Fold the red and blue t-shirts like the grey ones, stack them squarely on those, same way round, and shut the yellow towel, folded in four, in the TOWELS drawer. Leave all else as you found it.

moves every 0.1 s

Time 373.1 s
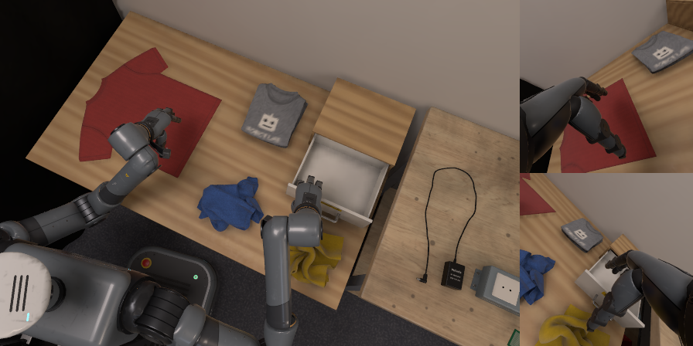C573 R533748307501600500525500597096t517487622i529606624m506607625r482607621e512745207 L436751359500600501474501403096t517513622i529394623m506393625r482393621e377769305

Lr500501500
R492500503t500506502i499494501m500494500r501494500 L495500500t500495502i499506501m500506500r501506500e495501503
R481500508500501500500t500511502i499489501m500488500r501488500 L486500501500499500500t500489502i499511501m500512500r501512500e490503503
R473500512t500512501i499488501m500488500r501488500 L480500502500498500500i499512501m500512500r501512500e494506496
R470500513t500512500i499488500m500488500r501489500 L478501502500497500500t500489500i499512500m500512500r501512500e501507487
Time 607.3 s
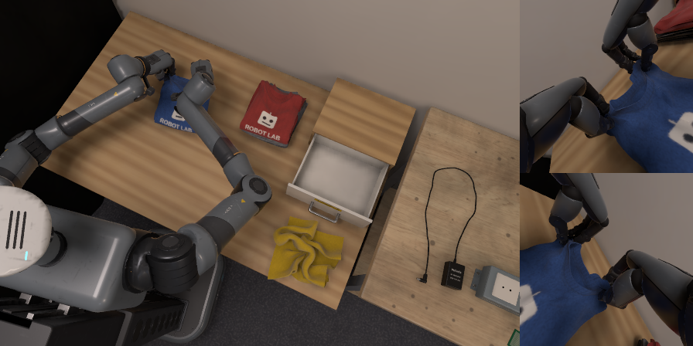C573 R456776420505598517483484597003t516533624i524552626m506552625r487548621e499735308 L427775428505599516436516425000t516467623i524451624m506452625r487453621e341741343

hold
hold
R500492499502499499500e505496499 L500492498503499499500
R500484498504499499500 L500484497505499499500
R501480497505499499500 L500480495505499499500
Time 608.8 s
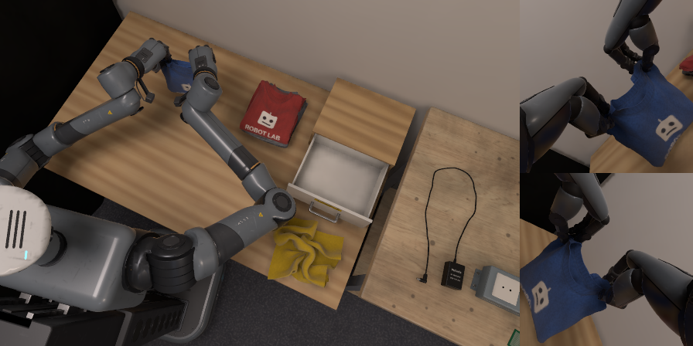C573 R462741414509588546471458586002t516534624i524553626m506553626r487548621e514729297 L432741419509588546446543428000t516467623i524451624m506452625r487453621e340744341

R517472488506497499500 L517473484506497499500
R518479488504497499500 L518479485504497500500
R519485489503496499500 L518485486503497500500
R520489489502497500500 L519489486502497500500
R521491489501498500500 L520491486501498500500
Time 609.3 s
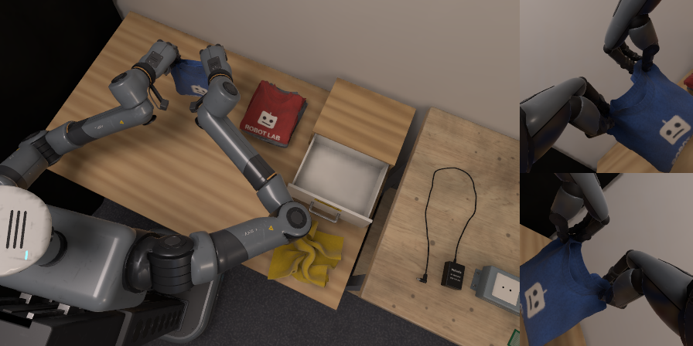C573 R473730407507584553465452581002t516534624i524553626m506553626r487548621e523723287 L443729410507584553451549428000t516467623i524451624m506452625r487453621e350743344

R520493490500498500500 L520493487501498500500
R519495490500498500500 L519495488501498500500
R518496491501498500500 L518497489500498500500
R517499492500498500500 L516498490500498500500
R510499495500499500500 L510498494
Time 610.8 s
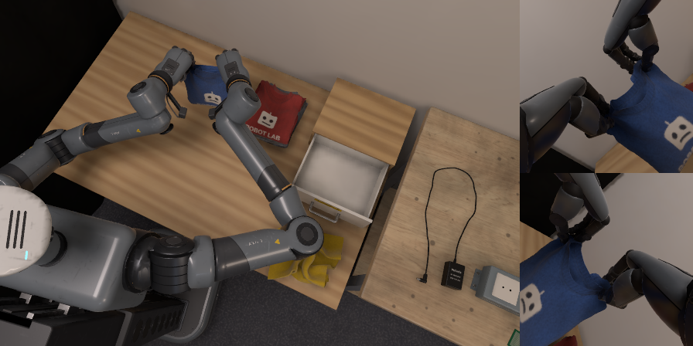C573 R484728402505584554462452579002t516534624i524553626m506553626r487548621e529715277 L453727404505584554454550427000t516467623i524451624m506452625r487453621e361741344

hold
hold
hold
B500500499
B500500489
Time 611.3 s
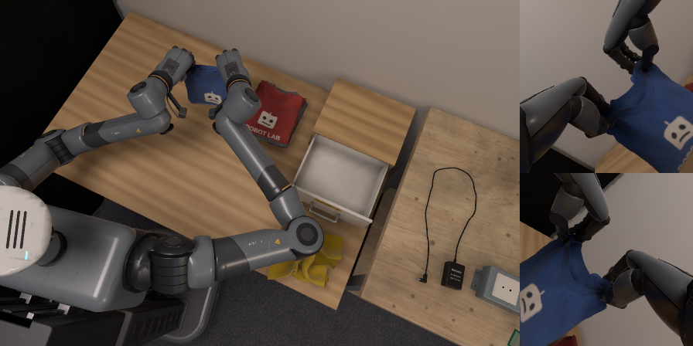C573 R484728402505584554463452579002t516534624i524553626m506553626r487548621e529715277 L454727404505584554453550427000t516467623i524451624m506452625r487453621e361741344

B500500472
R502499499 L502499499 B500500453
B500500441
R503500497 B500500437
B500500439
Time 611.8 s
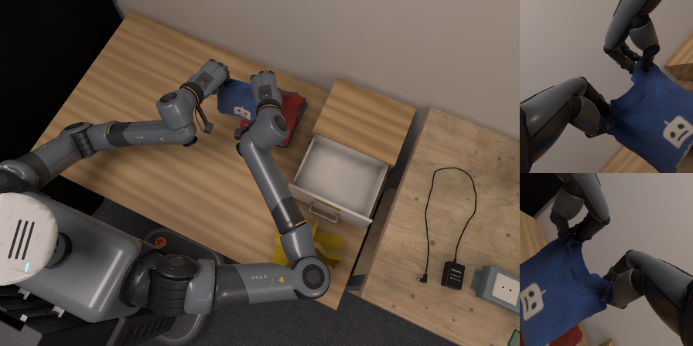C573 R511728383516584552478452585002t516534624i524553626m506553626r487548621e531715255 L482727391515584552440550437000t516467623i524451624m506452625r487453621e377741350

L499500500 B500500447
R498499501 L498500500 B500500461
B500500479
R498499502
L497500502
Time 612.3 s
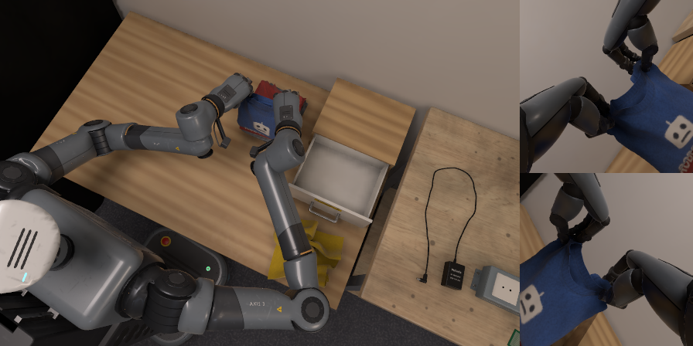C573 R523728371521584550487451586002t516534624i524553626m506553626r487548621e530715239 L495727382520584550434550444000t516467623i524451624m506452625r487453621e389741352

hold
R500500500
hold
hold
hold
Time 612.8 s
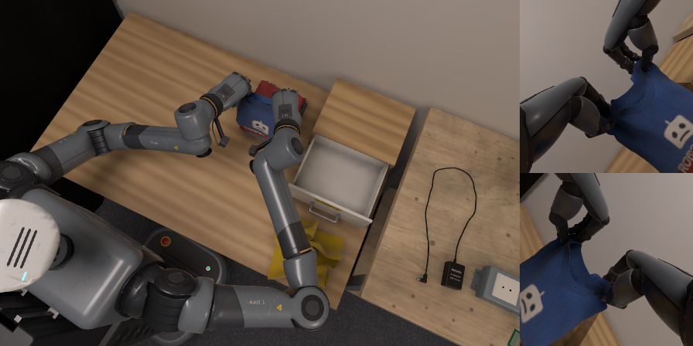C573 R523728372521584550487451586002t516534624i524553626m506553626r487548621e530715240 L494727383520584550434550443000t516467623i524451624m506452625r487453621e388741352

hold
hold
hold
R500506500 L500506500
R500512501 L500512501
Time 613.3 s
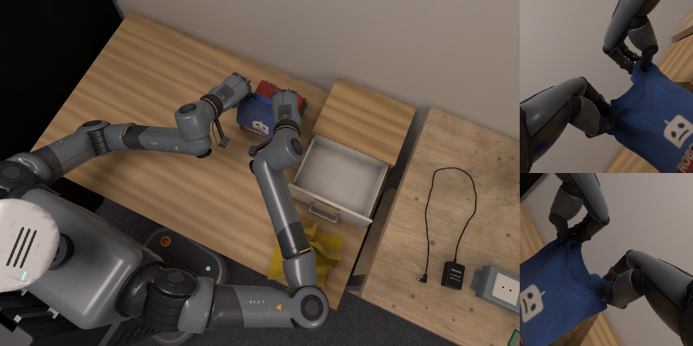C573 R523729372521584550487451586002t516534624i524553626m506553626r487548621e529716240 L494728383520584550434550444000t516467623i524451624m506452625r487453621e388742352

R500515503 L500514503
R501515504 L501514504
R501515504 L501514504
R502514505 L502514505
R503514508499499500500 L503514508499500500500
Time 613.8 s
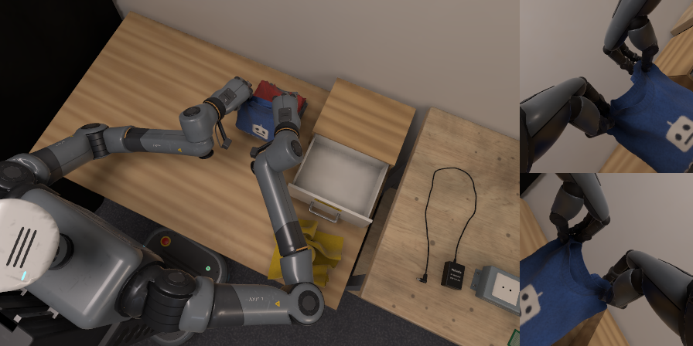C573 R523738375521584550487452587002t516534624i524553626m506553626r487548621e528721241 L495737385520584550434550443000t516467623i524451624m506452625r487453621e386744351

R504513511497499501500 L504513511497500501500
R506512515496500501500 L506512515496500501500
R508512518496500501500 L508512519496500501500
R509513520496500502500 L508514521496500502500
R508514521496500502500 L508515521496500502500
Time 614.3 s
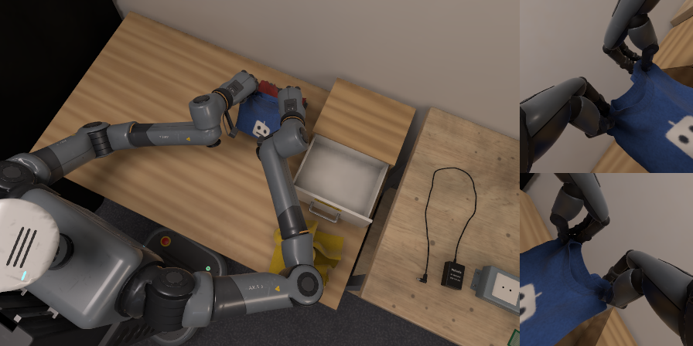C573 R527745384518588544487458590002t516534624i524553626m506553626r487548621e528721251 L499745395518588544433543440000t516467623i524451624m506452625r487453621e388743351

R508516520496500502500 L509515520495500501500e507492504
R508517519495500502500 L508516519495500502500
R508517519495500502500 L507517519495500502500
R508517519495501502500 L508518519495500502500
R507517518495501502500 L507518519495500502500
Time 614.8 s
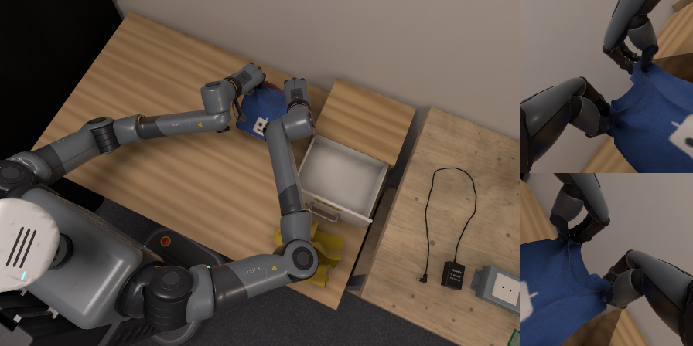C573 R532755395514593535489466594002t516534624i524553626m506553626r487548621e525720264 L504754405514593535432535436000t516467623i524451624m506452625r487453621e393738353

R507517517495500502500 L507518517495500502500
R507517516495500502500 L507517515495500502500e509488505
R506517515494500502500 L506517514494500502500e508484508
R505516513494500502500 L504516515494500502500e509486505
R504515512495500502500 L504515513495500502500
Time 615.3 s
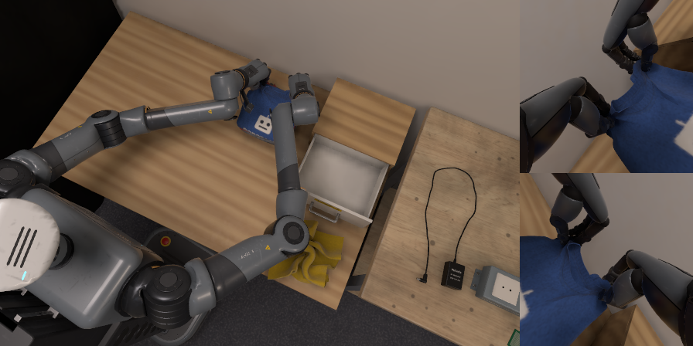C573 R535764402510596526490475596002t516534624i524553626m506553626r487548621e521718278 L506763413510596526431525433000t516467623i524451624m506452625r487453621e399732355

R504515511495500501500 L504514511496500502500
R505514510495500501500 L504513509496500501500
R504512509496500502500 L504512509495500501500
R503511508496500502500 L503512509495500502500
R503511508495500501500 L503511508496500502500
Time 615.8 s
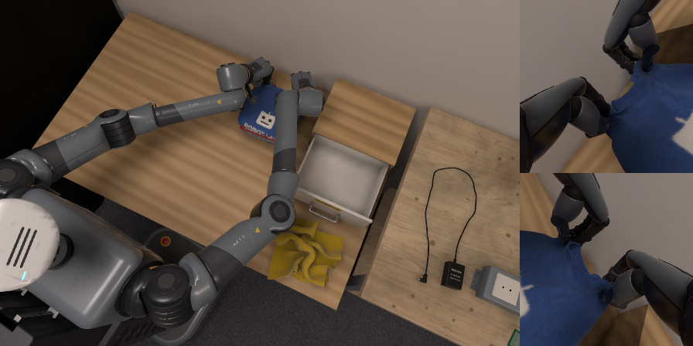C573 R537772408506598516491484598002t516534624i524553626m506553626r487548621e513716290 L509772418506599516430516431000t516467623i524451624m506452625r487453621e407727353

R502510507495500501500 L503510506496500502500
R501506503 L501506504
hold
hold
hold
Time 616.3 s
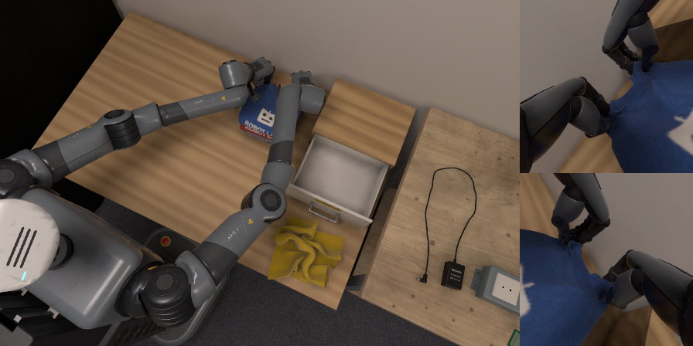C573 R537774409505599513491487599002t516534624i524553626m506553626r487548621e507715297 L509774419505599513430513430000t516467623i524451624m506452625r487453621e412723351

hold
R500500501 Lt504474490
R500500501t504523491i499487494m500496496r500505501 L500500501t503481494i499510496m500502498r499494501
R500500502t502502498i501506500m500511500r499516501 Lt501500499i501487502m500483501r499484501
Rt501483500i502521500m500522500r498525500 L501499501t501517501i502476501m500475501r498475501
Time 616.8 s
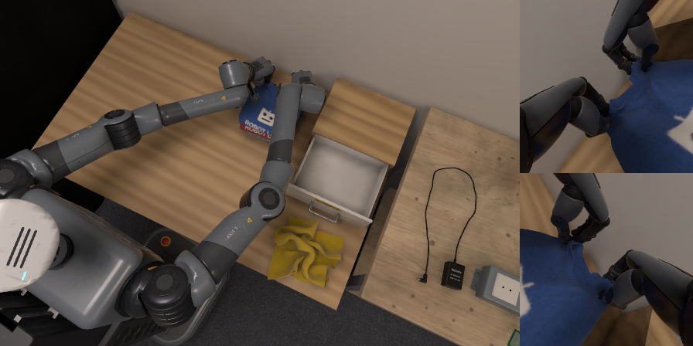C573 R537775409505599513491487599008t516534623i524558626m506559625r486558622e506715298 L509774420505599513430513430005t516466622i524446626m506443625r486442622e412723350

R500500502t501477501i502525499m500525500r498523500 L501500502t501522501i502475500m500473500r498475500
R501499502t500478500i502521498m500517499r499513499 L501500502i502478498m500484499r499486499
R501499502501500500500t500490500i501510499r499509499 L501499502501500499500t500508500m500491499r499491499
R501499502t500498500 L501498502i501494499
R500499502501500500500t500501500 L501499503501500500500
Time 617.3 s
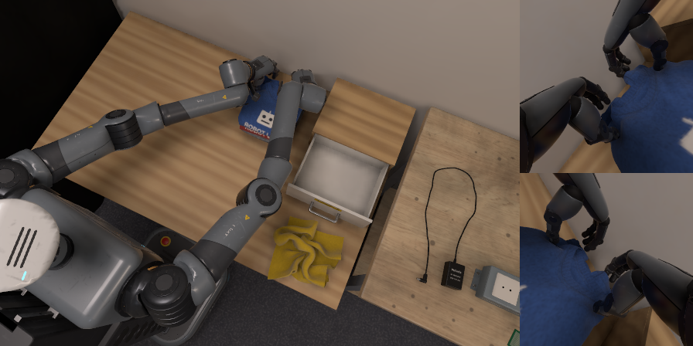C573 R538774411505599514491486599052t517512624i527581625m506580625r485579621e504714300 L510774421506599514430514430050t517487624i527420625m506420625r485420621e413722350

R500499503501500499500i500499500 L501499502501500500500
R501500502 L500500502
R501499502 L500499502501500499500
R501499502501500500500 L501499502
hold
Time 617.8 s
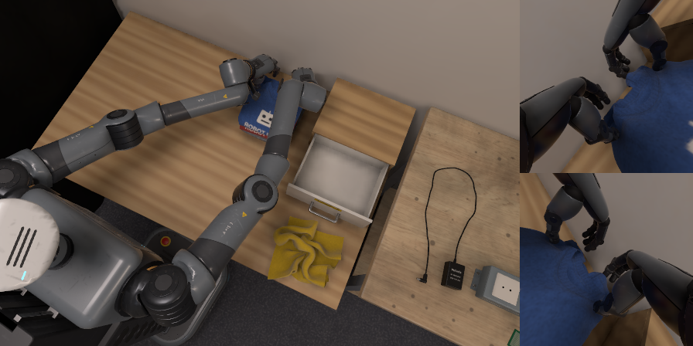C573 R538774412506599515491485598050t517513624i527580625m506580625r484580621e502713302 L510773422507599515430516431051t517487624i527420624m506420625r484420621e414721349

R500499501 L501499501
R500498501 L501497501501500500500
R500492501501500499500 L500492500
R500486500 L499487500501500500500
R500482498502500499500 L500482499502500499500
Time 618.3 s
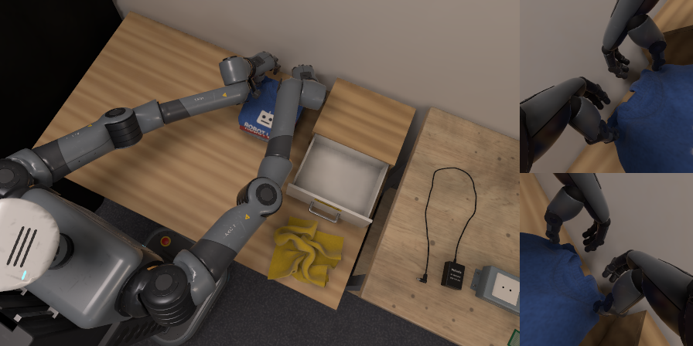C573 R538770412507598517491484598050t517513624i527580625m506580625r484580621e505713300 L511769423507598517430517431051t517487624i527420624m506420625r484420621e413721350

R500479498 L499479499502500499500
R499478498502500500500 L498478498
R498476498e514492488 L498477497501500500500
R497477493e517492484 L497477493
R495478488 L495478489
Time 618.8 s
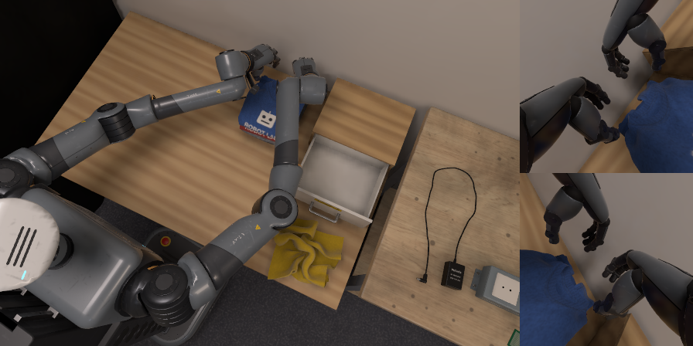C573 R538759411508598519491482598050t517513624i527580625m506580625r484580621e514710292 L510758421508598519430519431051t517487624i527420624m506420625r484420621e408722355

R494481485 L493481485e483503511
R493484484500500500500 L493484484e483502510
R493488485 L493488485
R494491487 L494491486
R497495492 L497495492
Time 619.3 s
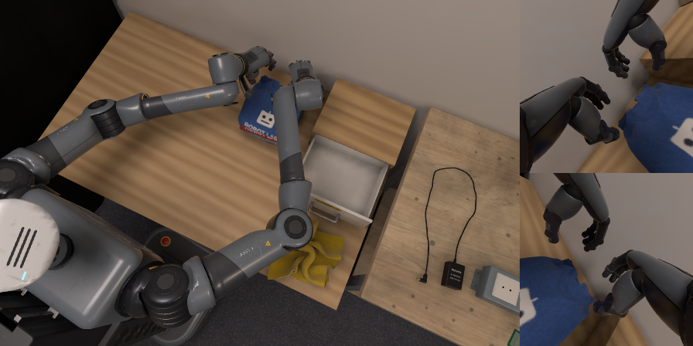C573 R534751402508598519491482598050t517513624i527580625m506580625r484580621e522709281 L506750412508598520430519431051t517487624i527420624m506420625r484420621e400724359

hold
hold
hold
hold
hold
R503498490500502501500t500505500i500495500m500495500r500495500 L497498492500503500500t500493500i499505500m500505500r500505500
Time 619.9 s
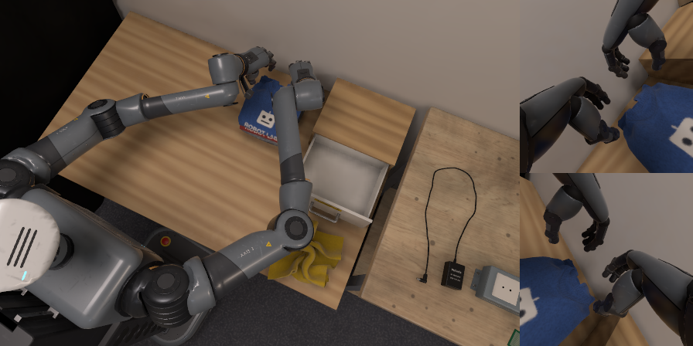C573 R534750402508598519491482598050t517513624i527580625m506580625r484580621e522709280 L506750412508598519430519431051t517487624i527420624m506420625r484420621e400724359

R506497481499504501500 L495497485499506500500i499510500
R508496476499504502500t500505500i500495500m500495500r500495500 L494496481498507500500i500505500m500505500r500506500
R508496476499504502500t500504500i500495500m500495500r500495500 L494496479498507500500t500495500i500504500m500506500r501506500
R509497475499504502500t500504500m500496500 L494498479498507501500i500503500m500505500
R509497474499504502500t500499500i500499500m500499500 L495498479498507501500t500500499i500501500m500501500
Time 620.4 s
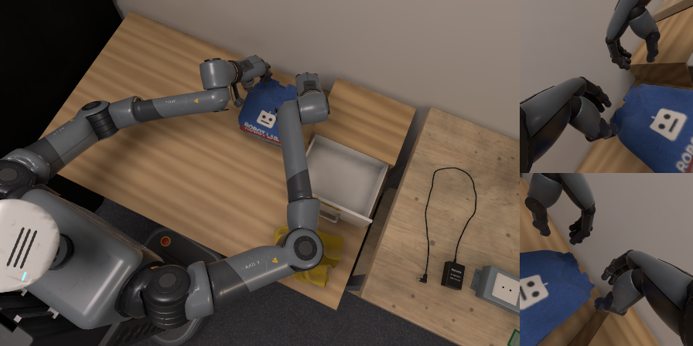C573 R538749391507598518498483598037t517519624i526573625m506573625r485573621e528709268 L503748403510598516423518439035t517479624i526427624m506427625r485428621e394729360

R509498472499504503500t500507499i500496500m500498500 L495498477498508500500t500493498i500504499m500502499
R510498470499505503500t500502500i500499500m500499500e508492472 L495498474498509500500t500498500i500501500m500501500
R511498467498506503500t500505499i500497499 L495498472498510501500t500496500i500502500m500502500
R511498466498506503500t500499500i500501500 L496499470498510501500t501491498i500505499m500504499
R512499463498506502500 L497500468498511501500t500501500i500500501m500501500
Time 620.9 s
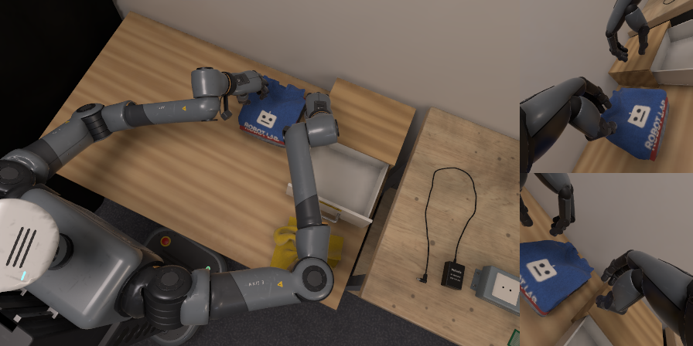C573 R544748372503599515510485598030t517524623i526569624m506571624r485571621e532705252 L501748388511599511412515454025t517473623i525432624m506431624r485429621e389732359

R513500461498507502500 L497500466498513501500i500498501m500499500
R513501458498508502500 L498501464499514501500e494502501
R514502456498508501500 L499503461500515502500t500503501
R514503453497509501500 L501505458500515502500
R515504452497509501500 L503507456500516502500
